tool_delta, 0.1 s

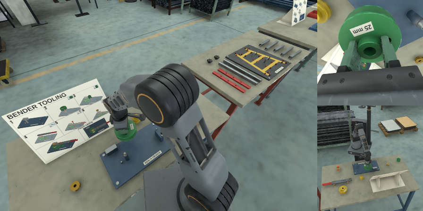R -171 611 359, 0 100 0, 13 0 -99, 41. Base. Head -9 51. Camera 1609, 0 77 63, 100 0 0

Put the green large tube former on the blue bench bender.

R500503494500500503490
